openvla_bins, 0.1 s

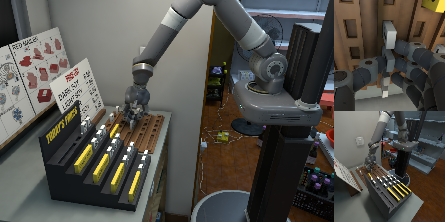R -158 25 1314, -21 74 64, -97 -26 -2, 10, tips 0 -17 176, 30 15 178, 0 16 178, -30 14 178. Base. Camera 1541, 4 -89 -46

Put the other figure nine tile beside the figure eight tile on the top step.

128 122 124 128 128 128 0 128 128 128 128 128 128 128 128 128 128 128 128 128 128 128
